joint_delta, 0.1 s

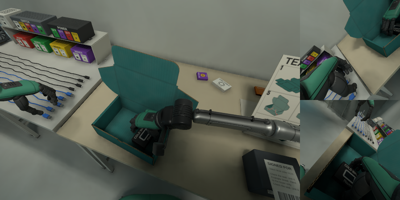R joints 62 43 -83 122 47 -52 20, 370 20 800, 1 2 -100, 46 89 2, 79, tips 15 0 124, 21 94 126, 4 93 125, -13 94 121, -27 95 107. L joints 39 106 -49 119 116 -30 -33, 426 364 903, 7 -4 -100, -82 57 -8, 35, tips 15 -22 124, 21 -72 125, 4 -72 125, -13 -73 121, -28 -74 109. Torso joints 232. Base. Head 0 42. Camera 142 0 1278, 64 0 -77, 0 -100 0

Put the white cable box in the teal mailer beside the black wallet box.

R514506512519519481504501t500500500i500500500m500500500r500500500 L500500500500500500500499t500500500i500500500m500501500l500500500 E501500
